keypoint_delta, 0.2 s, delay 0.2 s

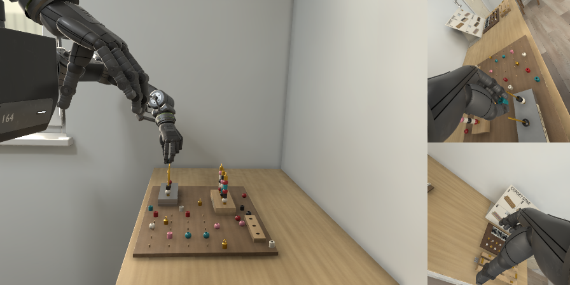R -137 38 417, 0 100 0, 100 0 -9, 81, tips 13 -10 103, 18 89 104, 3 90 105, -11 90 102, -24 88 86. L -140 268 1041, 0 100 -1, -46 1 89, 5, tips 12 -28 105, 20 -46 106, 5 -46 105, -9 -34 52, -18 -33 47. Base. Camera 416, 1 20 98, 100 -3 0

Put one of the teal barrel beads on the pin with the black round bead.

R500500500t500500500 L504502523502499495498499505t501494499i499505498m500502499r500499499l500499499 B500500500
